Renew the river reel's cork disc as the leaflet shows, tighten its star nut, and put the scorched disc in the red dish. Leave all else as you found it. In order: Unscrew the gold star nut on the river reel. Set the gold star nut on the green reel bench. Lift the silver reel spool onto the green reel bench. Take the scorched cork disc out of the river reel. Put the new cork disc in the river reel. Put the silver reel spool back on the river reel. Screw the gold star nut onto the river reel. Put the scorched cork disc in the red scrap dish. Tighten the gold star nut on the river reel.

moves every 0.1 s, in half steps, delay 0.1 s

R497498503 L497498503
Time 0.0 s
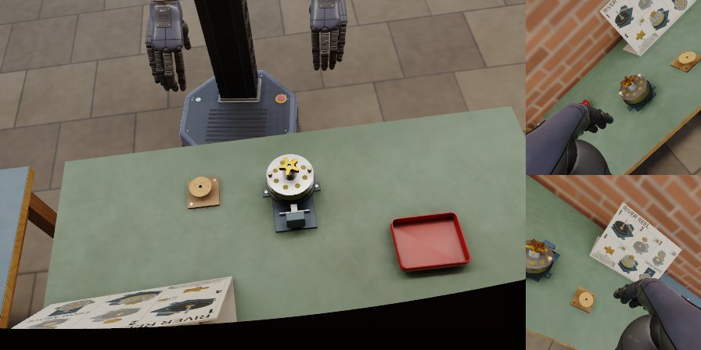C560 R438685427500600500495500400096t515488623i521606624m504606625r487607622l472604602e447687508 L513696446500600500505500600096t515512623i521394624m504394625r487393622l472396602e555692519

Rm500498500
Ri498500500m500481499r500489501l500498501
Ri496500500m500456485r500458494l502476507
Ri495500500m502444462r502436467l506446496
Ri496500500m502457456r503447447l507438468
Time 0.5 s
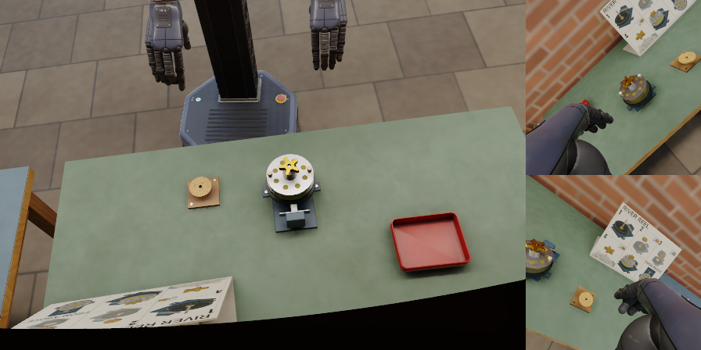C560 R438685427500600500495500400087t515488623i518605624m504574619r487580621l473591608e447687508 L513696446500600500505500600096t515512623i521394624m504394625r487393622l472396602e555691519

Rm502480467r502475452l504460454
hold
R499500501m500498493l501500485
Rm500500495r500500498l501500497
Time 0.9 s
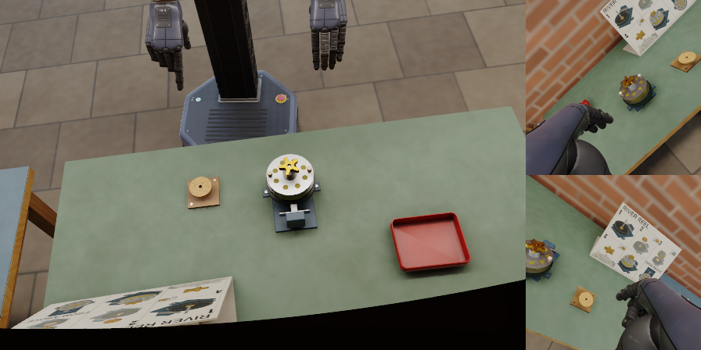C560 R438685427500600500495500400072t515488623i515605624m506543578r490540568l478539564e447687508 L513696446500600500505500600096t515512623i521394624m504394625r487393622l472396602e555691519

Rl501500498
Li501500500r500511501l500502501
Rr500500499l500500498 Li502500500m501500500r500542494l502524507
Rl500500498 Lm502500500r502564467l506554496
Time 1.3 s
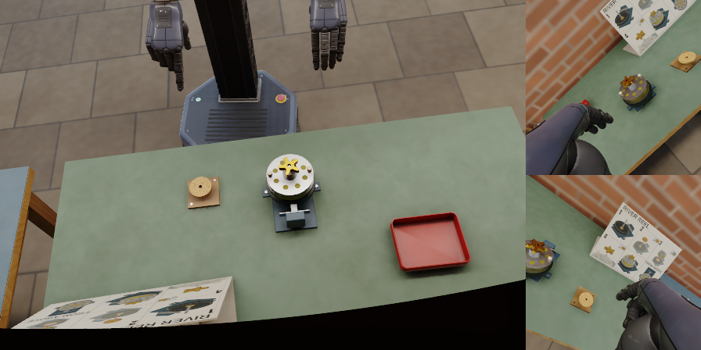C560 R438685427500600500495500400072t515488623i515605624m506543574r490540567l479539562e447687508 L513696446500600500505500600096t515512623i522394624m504394625r488399622l472397603e555691519

Li502500500r503553447l507562468
Lr502525452l504540454
Lr501504475l502513464
hold
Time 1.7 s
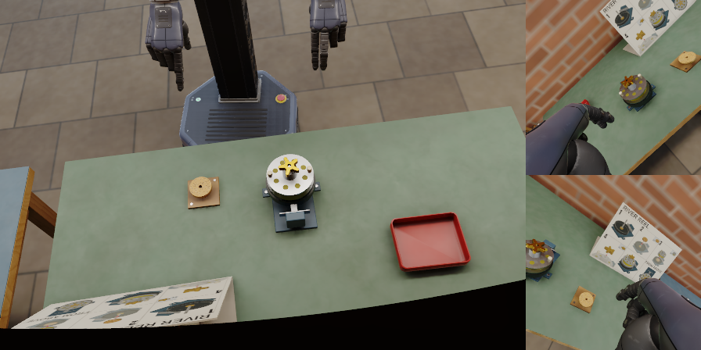C560 R438685427500600500495500400072t515488623i515605624m506543574r490540566l478539560e447687508 L513696446500600500505500600096t515512623i524395624m506394625r490460570l478462570e555691519

Lr500500498
Ll501500498 B502503501
B508511504
Lr500500499l500500498 B516522507
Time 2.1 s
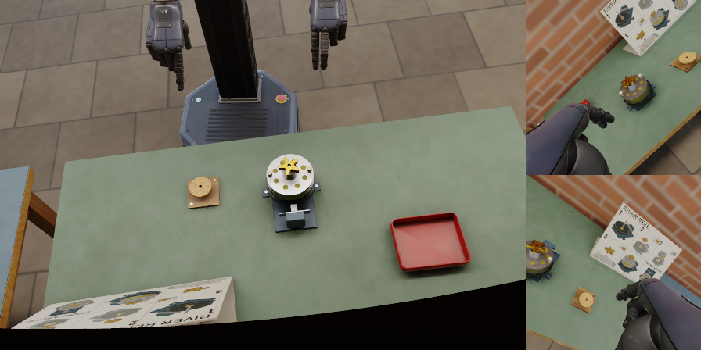C560 R439685427500600500495500400072t515488623i515605624m506543574r490540566l478539560e448687508 L514695446500600500505500600096t515512623i524395624m506394625r490460567l479461563e555691519

Ll500500498 B523532510
Ll500500498 B529541512
B533547514
B535550516
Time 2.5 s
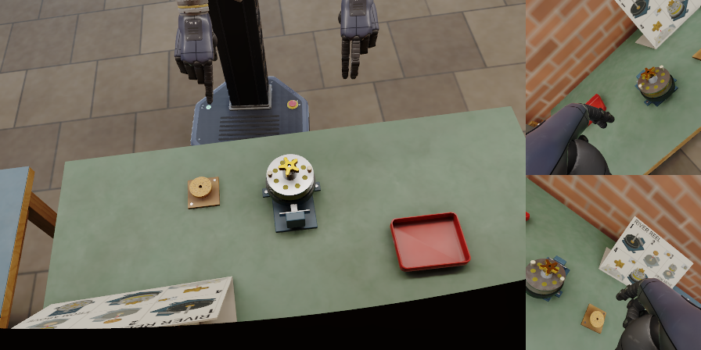C560 R458686415500600500498500400072t515488623i515605624m506543574r490540566l478539560e461687498 L532696436500600500502500600096t515512623i524395624m506394625r490460566l479461560e568692513

B535550516
B534547515
B531543513
B526536512
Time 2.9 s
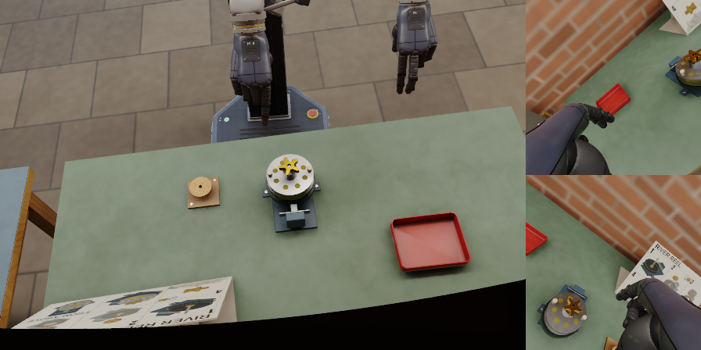C560 R486686400499600500503500400072t515488623i515605624m506543574r490540566l478539560e485687483 L559696425500600500497500600096t515512623i524395624m506394625r490460566l479461560e591692503

B519527509
B512517505
hold
hold
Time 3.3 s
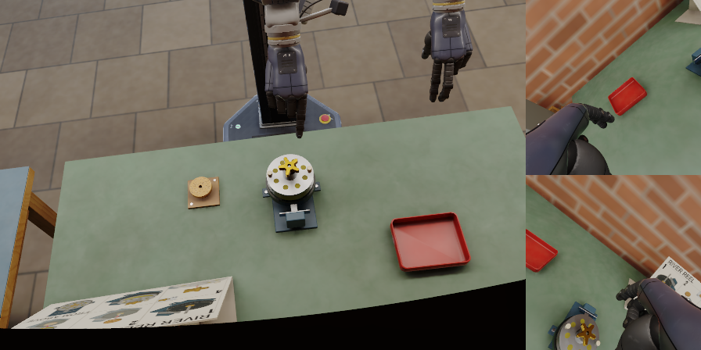C560 R499686393499600500505500400072t515488623i515605624m506543574r490540566l478539560e499687475 L572696420500600500495500600096t515512623i524395624m506394625r490460566l479461560e604691498

hold
hold
hold
hold
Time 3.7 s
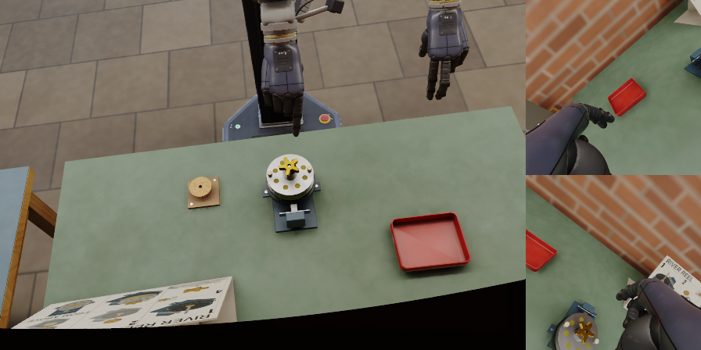C560 R498685394500600500505500400072t515488623i515605624m506543574r490540566l478539560e499687475 L570695420500600500495500600096t515512623i524395624m506394625r490460566l479461560e604691498

hold
hold
R496500501t500501500i500497501
R497516494500496500500t500509501i500486501
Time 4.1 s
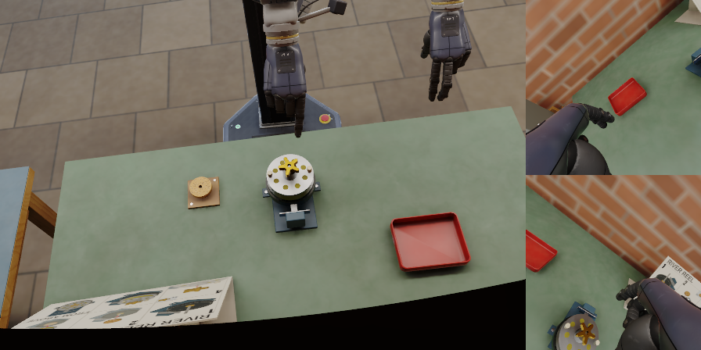C560 R498685394500600500505500400072t515488623i515605624m506543574r490540566l478539560e499687475 L571696420500600500495500600096t515512623i524395624m506394625r490460566l479461560e604691498

R496534487500490500500t500511501i500484501
R494556477500484500500t500515501i500486500
R494574469499478499500t500513500i500488500
R493584467499474499500t500513500i500493500
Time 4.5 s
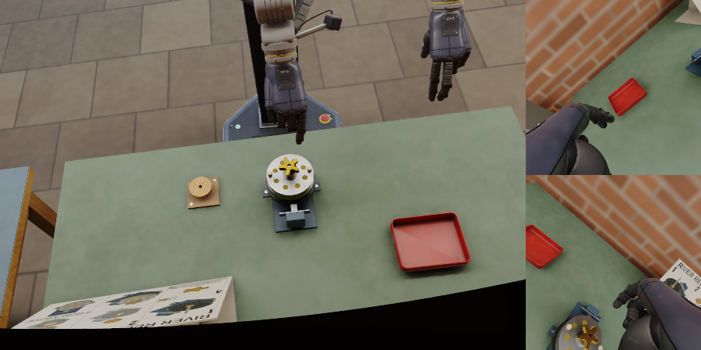C560 R498695390499600500514501401050t515501624i515588625m506543574r490540566l478539560e497691474 L571696420500600500495500600096t515512623i524395624m506394625r490460566l479461560e604691498

R494586469499474499500t500506500i500495500e479538496
R496578476499482499500t500501500i500499500
R496568484499490499500t500508500i500491500m500500499r500500499l501500499
R497552492t500503500i500499500m500500501r500501500
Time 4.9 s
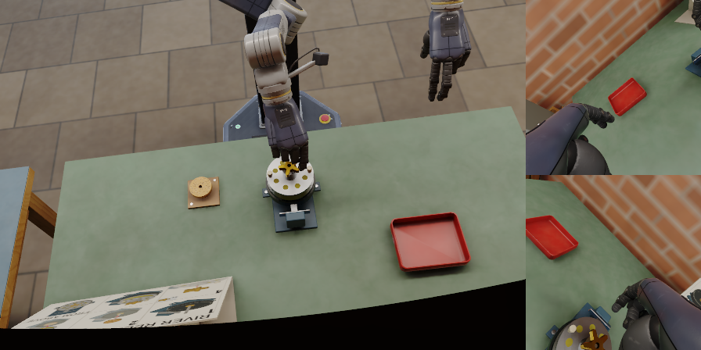C560 R497713383500600500530500405039t515509624i515582625m506543574r490540566l478539560e492699473 L571696420500600500495500600096t515512623i524395624m506394625r490460566l479461560e604691498

R497538497t500510499i500491499m500500499r500500499
R497520500t500499500i500504500m500500501r500500501
Rt500498500
hold
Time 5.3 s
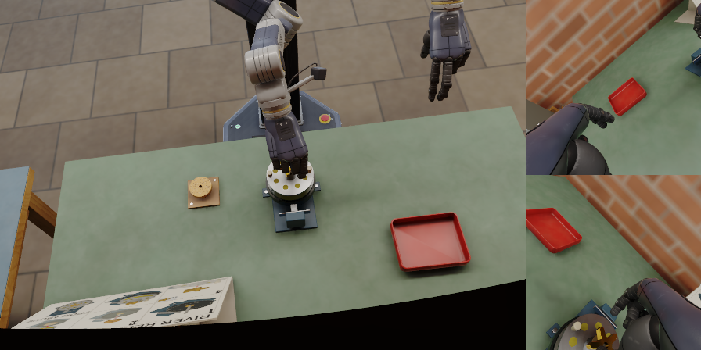C560 R497720382500600500531500405030t515516624i515577625m506543574r490540565l479539559e489704474 L571696420500600500495500600096t515512623i524395624m506394625r490460566l479461560e604692498

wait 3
R497498503
R496496504
hold
hold
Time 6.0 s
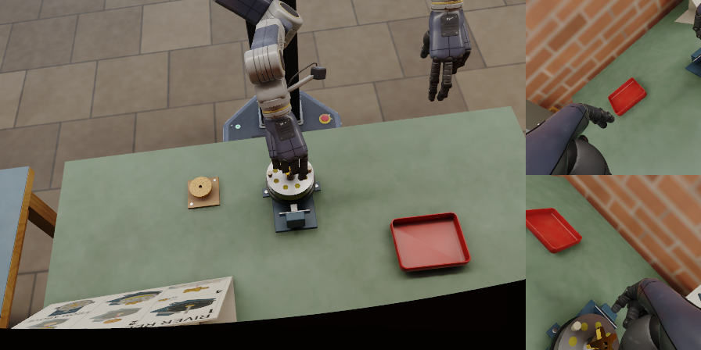C560 R497720382500600500531500405034t515513624i515581625m506543574r490540566l479539559e489704474 L571696420500600500495500600096t515512623i524395624m506394625r490460566l479461560e604691498

hold
R500512500
R503522500
R501526501
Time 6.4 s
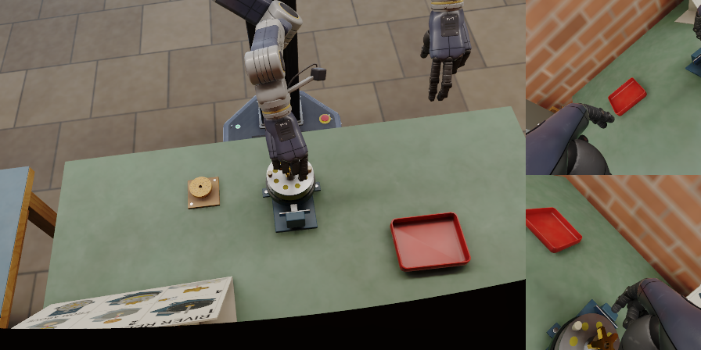C560 R497722382500600500531500405034t515513624i515581625m506543574r490540566l479539559e489705475 L571696420500600500495500600096t515512623i524395624m506394625r490460566l479461560e604691498

R497524503
R487514501
R477504500e500500497
R469498491
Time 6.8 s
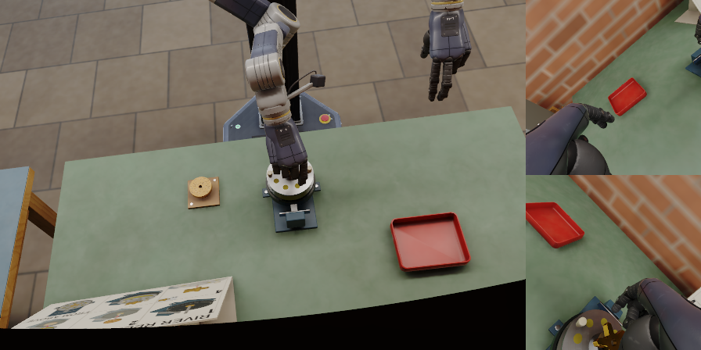C560 R496726382500600500531500405034t516513624i515581625m506543574r490540566l479539559e488707476 L571696420500600500495500600096t515512623i524395624m506394625r490460566l479461560e604691498

R466498480
R473498465t497500500
R487498456t496501500
R511496458
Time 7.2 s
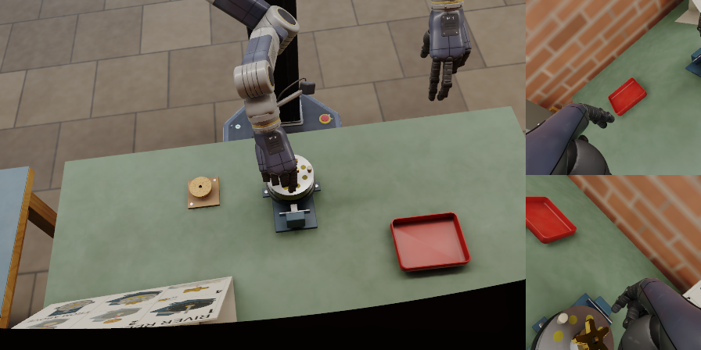C560 R491726377500600500530500405038t517509624i515581625m506543574r490540566l479539559e487706471 L571696420500600500495500600096t515512623i524395624m506394625r490460566l479461560e604692498

R533498468t497504500
R545498489t499505500
R545498511t502505500
R535496533t504504500e513502530
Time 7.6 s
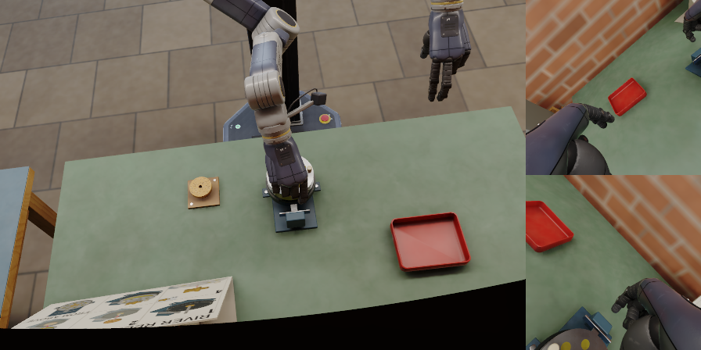C560 R498726371500600500531500405036t510512624i515581625m506543574r490540566l479539559e487703466 L571696420500600500495500600096t515512623i524395624m506394625r490460566l479461560e604692498

R520498548t505502500e510508538
R494500551t505499500
R472500545t504496501
R456500524t503495501
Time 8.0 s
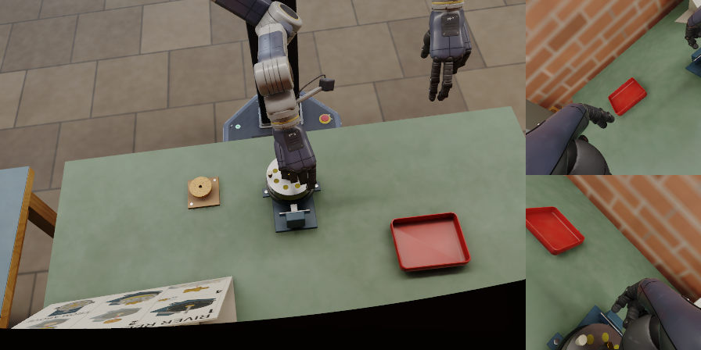C560 R500725380500600500531499405029t516518624i515581625m506543574r490540566l479539559e489705474 L571696420500600500495500600096t515512623i524395624m506394625r490460566l479461560e604691498

R449500503t500494501
R453500479t498495500
R468500462t496496500
R493498453t495498500
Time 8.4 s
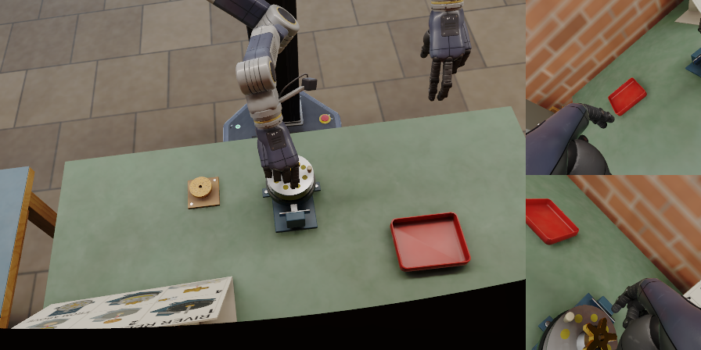C560 R491725379500600500530500405037t519510625i515581625m506543574r490540566l479539559e487707473 L571696420500600500495500600096t515512623i524395624m506394625r490460566l479461560e604691498

R514496455t495502500
R534496472t496505499e509476480
R545498492t499507499
R545498517t502507500
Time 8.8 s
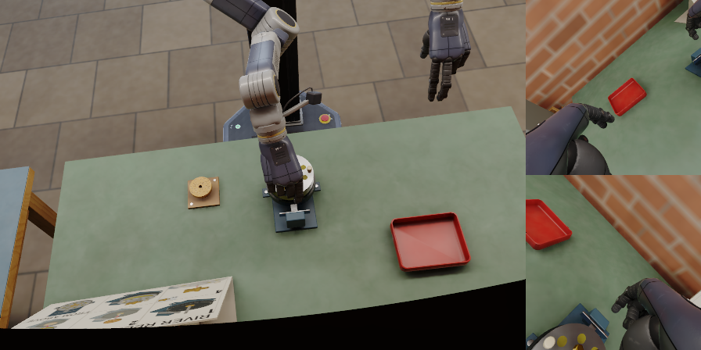C560 R495725371500600500531500405039t511508624i515581625m506543574r490540566l479539559e487703466 L570696420500600500495500600096t515512623i524395624m506394625r490460566l479461560e604692498

R537496537t505505500
R515498550t506502501
R493500552t506498501
R469502540t504496501
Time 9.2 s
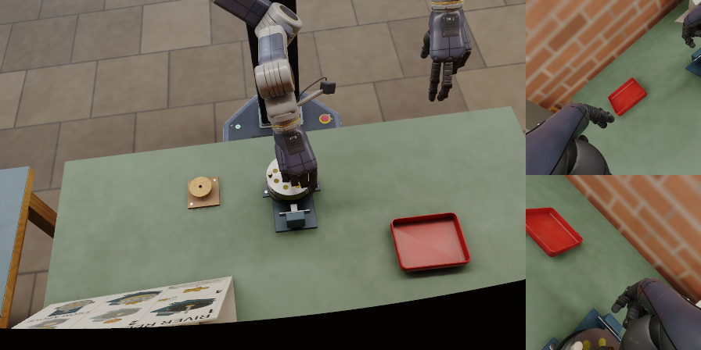C560 R501725378500600500531500405029t514518624i515581625m506543574r490540566l479539559e489704472 L571696420500600500495500600096t515512623i524395624m506394625r490460566l479461560e604692498

R453500521t502494500e496510510
R451500499t499494500
R458500477t497494500
R473500459t495496500
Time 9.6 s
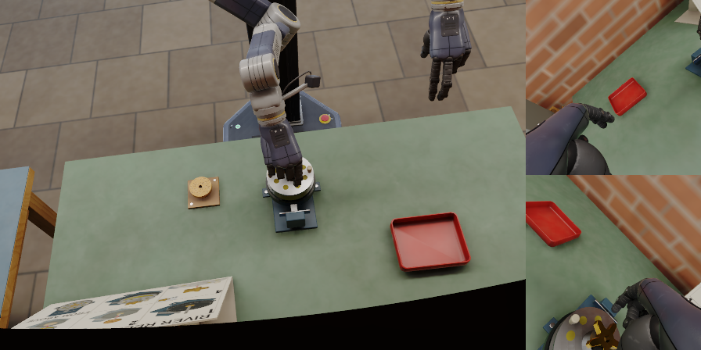C560 R493725381500600500530500405035t520512624i515581625m506543574r490540566l479539559e488707475 L571696420500600500495500600096t515512623i524395624m506394625r490460566l479461560e604691498

R494498452t495499500
R518496459t495503500
R535496473t497506500
R545496497t500507500
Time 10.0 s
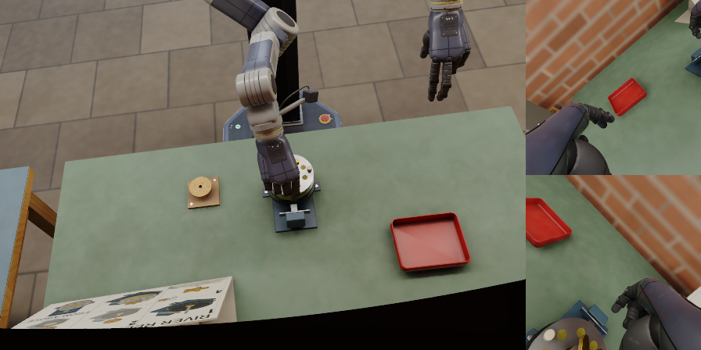C560 R493725372500600500530500405041t512506624i515581625m506543574r490540566l479539559e487703467 L570696420500600500495500600096t515512623i524395624m506394625r490460566l479461560e604691498

R545498520t503507500
R532498538t505505500e513504533
R513498550t506501500
R487500549t505498501
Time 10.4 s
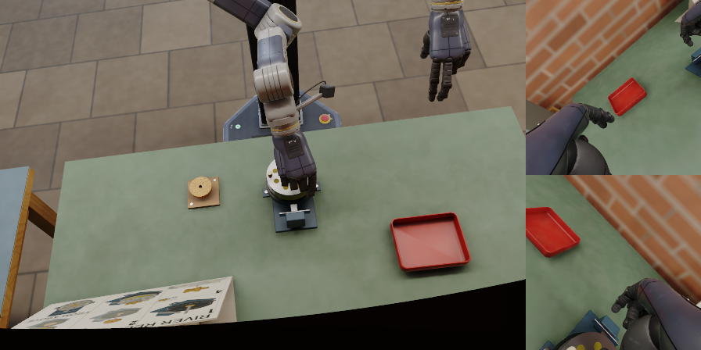C560 R501725376500600500531500405030t512517624i515581625m506543574r490540566l479539559e489703470 L571696420500600500495500600096t515512623i524395624m506394625r490460566l479461560e604692498

R466500540t504496501
R452500517t502494501
R449500494t499494500
R459500473t497494500
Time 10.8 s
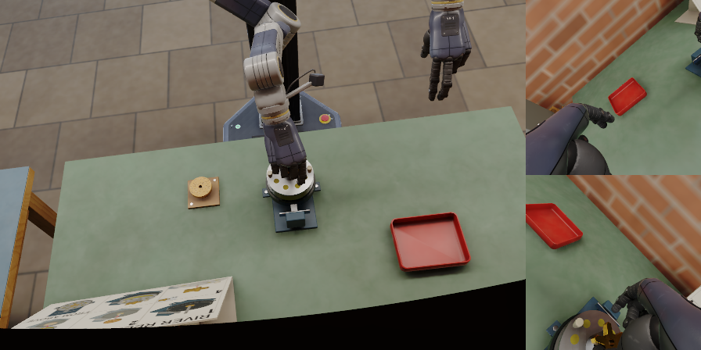C560 R495725381500600500531499405032t520515625i515581625m506543574r490540566l479539559e488707475 L571696420500600500495500600096t515512623i524395624m506394625r490460566l479461560e604691498

R475500458t495496500
R499498453t494500500
R521496459t494503500e504474470
R540496477t497506500e510478487
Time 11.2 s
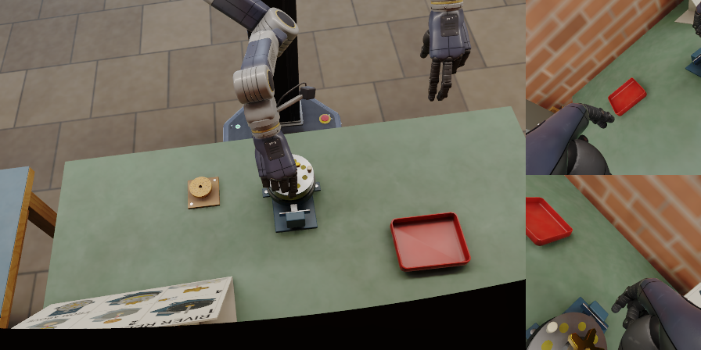C560 R492725373500600500530500405041t514506625i515581625m506543574r490540566l479539559e487705468 L570696420500600500495500600096t515512623i524395624m506394625r490460566l479461560e604691498

R547496499t500507500e510488504
R542498523t503507500
R531498542t505505500
R507500552t506501500
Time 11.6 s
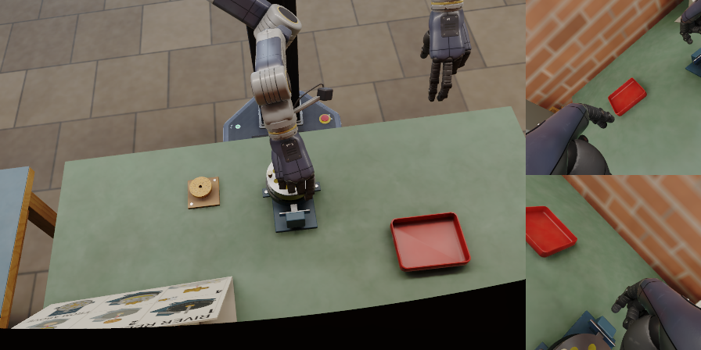C560 R500724373500600500531500405032t510515624i515581625m506543574r490540566l479539559e489702468 L571696420500600500495500600096t515512623i524395624m506394625r490460566l479461560e604692498

R484500549t505498500
R465502535t504496500
R455500517t501494500
R459500501t499493500
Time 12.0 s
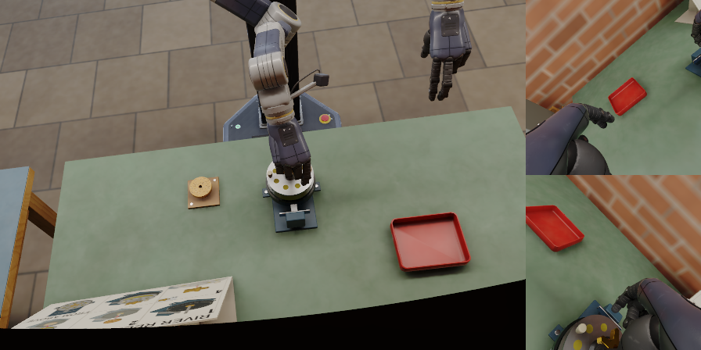C560 R497724382500600500531499405030t519517624i515581625m506543574r490540566l479539559e488706475 L571696420500600500495500600096t515512623i524395624m506394625r490460566l479461560e604691498

R467500493t497494500
R483498494t497497500
Rt498500500
hold
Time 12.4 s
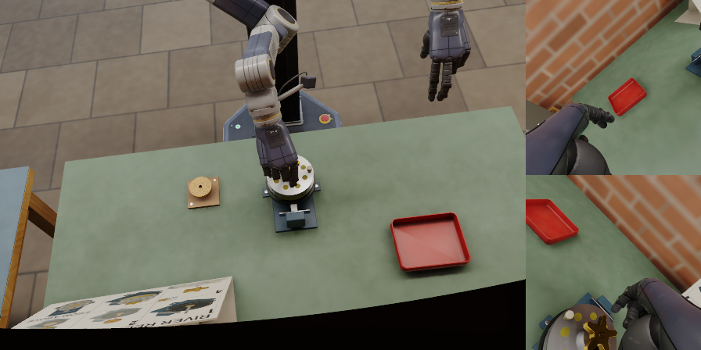C560 R492724381500600500530500405037t516511624i515581625m506543574r490540566l479539559e487707473 L571696420500600500495500600096t515512623i524395624m506394625r490460566l479461560e604691498

hold
R499498510e506496506
R497498517500502500500t500505500i500496500
R497498520t500505500i500495500
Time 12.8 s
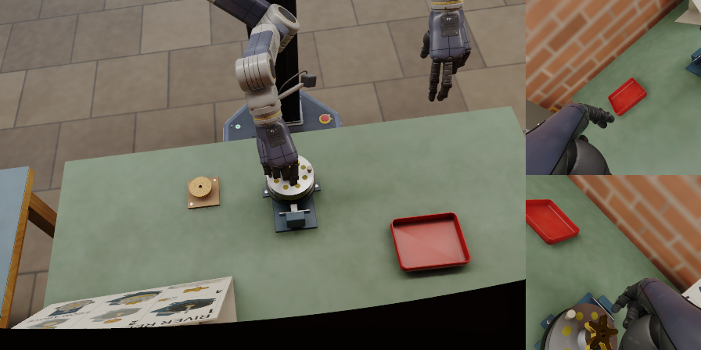C560 R492724382500600500530500405036t515512624i515581625m506543574r490540566l479539559e487707474 L571696420500600500495500600096t515512623i524395624m506394625r490460566l479461560e604692498

R499498518t500505500
Rt500501500i500499500
R499498504t500507499i500493499m500500498r500500499l500500499
Rt499506500i499495500m501500500r500501500l500500501
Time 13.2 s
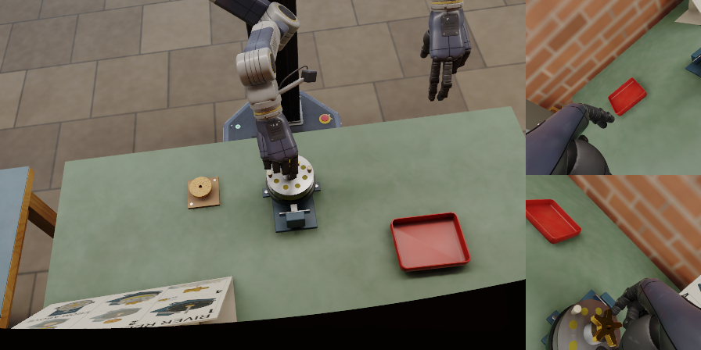C560 R492724385500600500530500405029t516516624i515577625m506543574r490540566l479539559e488708477 L571696420500600500495500600096t515512623i524395624m506394625r490460566l479461560e604692498

Rt499510500i499489500
Rt500509501i500490501m500500501r500500501l500500501
Rt500509500i501489500
Rt500508500i501494500
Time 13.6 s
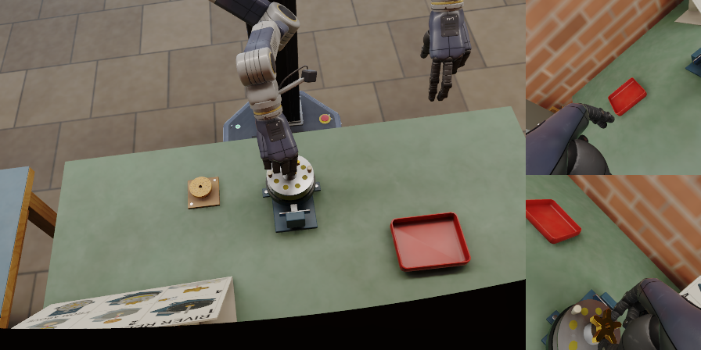C560 R492724385500600500530500404013t515527624i515566626m507543574r490540566l479539560e488708477 L571696420500600500495500600096t515512623i524395624m506394625r490460566l479461560e604692498

Rt500503500i500498499
Rt501502499i501494498r500500499
Rt501508497i502487496m500500498r500500497l500500498
Rt502515495i503480494m500500497l501500497
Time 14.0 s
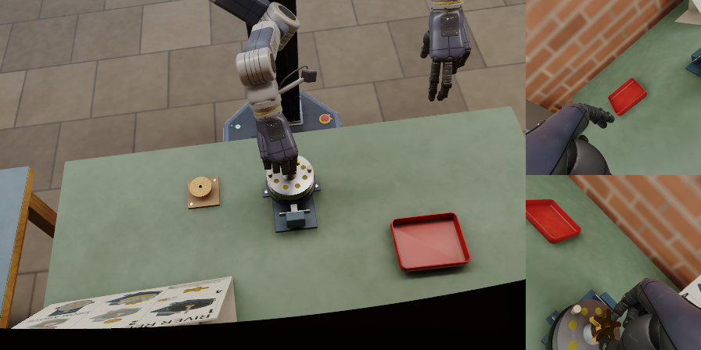C560 R492724384500600500530500404010t515529624i515564626m506543574r490540566l479539560e488708477 L571696420500600500495500600096t515512623i524395624m506394625r490460566l479461560e604692498

Rt502517495i503480494m500500497r500500497
R499498504500498500500m500500497r500500497l501501497 Lt500496501i500507501m500504500
R497498503500488500500t502517495i503481493m500500497r500500497 Lt500488501i500515501m500512500
R499496501500474500500t502517495i503480493m500500497r500500497l501500498 Lt500489501i500514501m500512500
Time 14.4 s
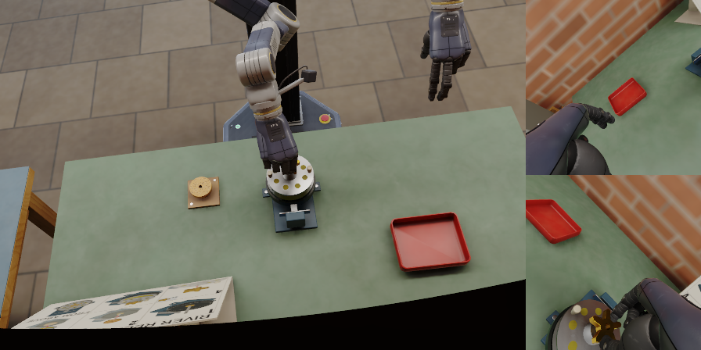C560 R492724384500600500531500405008t515530624i515562626m506544571r490540562l479539556e488708477 L571696420500600500495500600096t515510624i524399625m506396625r490460566l479461560e604692498

R499492501500466500500m500500497r500500497l500500498 Lt500487500i500511500m500512500
R499488501500466500500t502516496i503482494m500500497l500500498 Lt500488500i500511500m500512500
R499476501500474500500t502514496i503484495m500500497r500501497l500500498 Lt500487500i500511500m500512500
R493468499499482499500t501509498i501490497m500500497l500501498 L496500501t500487500i500511500m500512500
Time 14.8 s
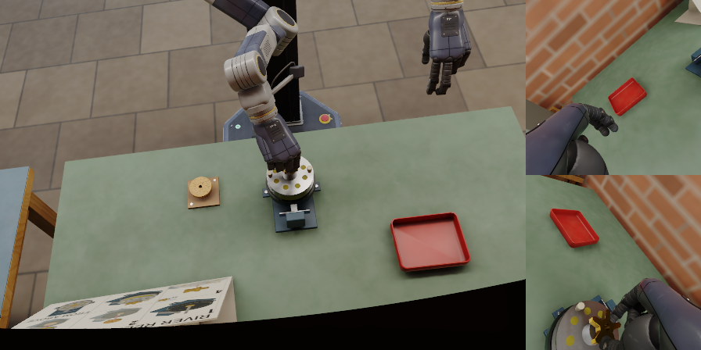C560 R492722384500600500552500415008t515529624i515561626m506544567r490540559l479540554e487707472 L571696420500600500495500600065t515494624i524415626m506412625r490460566l479461560e604692498

R472474486500488497500t501509498i501491498m500500497l500501498e501476465 L483502494500502500500t500495500i500505500m500505500
R449488472501490499500i501490497r500501499 L465506487500504500500t500497500i500503500m500505500
R434512462t502512497i502488497m500501498l500501499 L442512476500506500500t500497500m500504500
R424532457500498500500t502514496i502486495r499501499 L424516469500506500500t500498500i500503500m500502500l500500499
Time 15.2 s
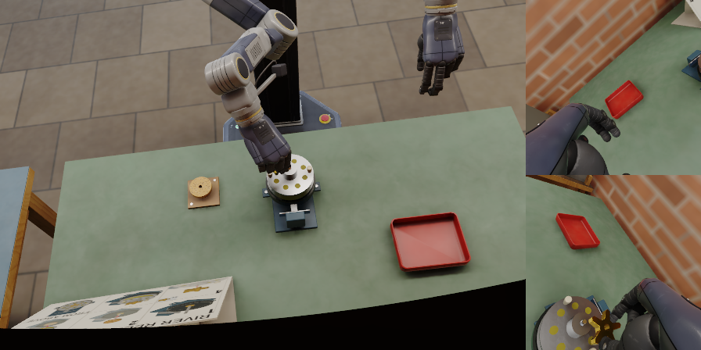C560 R485718380500600500560500420009t515529624i515562626m507544564r490541557l478541552e486703464 L566697418500600500497500600049t515486624i524423626m506421625r490460566l479461560e604691495

R419542456t502516495i503485495r499501499 L412518466500508500500t500491499i500505499m500504499r500499498l500499498
R421542457t502517495i503484494e466504458 L410518463499508499500t500498500i500501500m500502500r500499500l500500499e486490424
R424542457t502519494i503482493r500501499e463500458 L410520463499508499500t499500500i500498500m501501500l501500500e480488421
R424540457e459500456 L410520463500508500500t500503500r500500501e472492421
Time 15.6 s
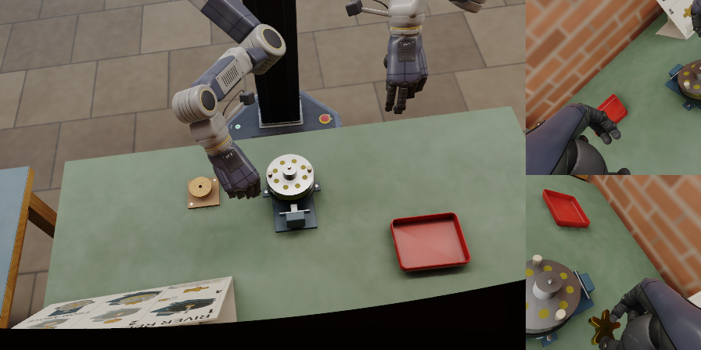C560 R468728370500600501560500420009t515529624i516561626m507545563r490542556l478541551e479704454 L547701409500600500503500600040t515480624i524426625m506425625r490459565l478461559e602690479

R422542456t502520494i503481493e455500455 L408520462499510501500t500502500e465494422
R422542456t502519494e453498456 L408520462499510501500m500499500e461494424
R431546462e453500465 L410520463500508500500
R443550469e458502474 L408518465500508500500
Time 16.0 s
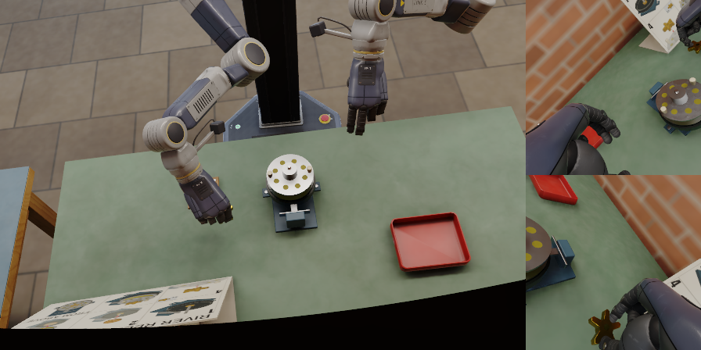C560 R452738360500600501560500420008t515529624i516561626m507545563r490543556l478541551e469704445 L528706401500600501510499600044t515483624i524424625m507424625r490459566l479461559e595688462

R462554482 L408518465497508500500
R480554491 L411520465497508500500
R493542499 L412522463499510501500
R499528501 L415526466499510501500
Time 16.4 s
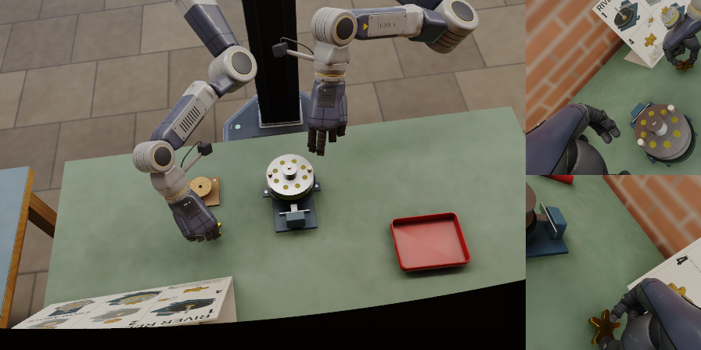C560 R445750356500600501560500420008t515529624i516561626m507545563r490543556l478541551e462706441 L508711392500600500516500599044t515483624i524423625m507424625r490459566l479461559e583687447

R500514503 L427532472499508501500e448502465
L443538477
L469538486499502501500
L487532496
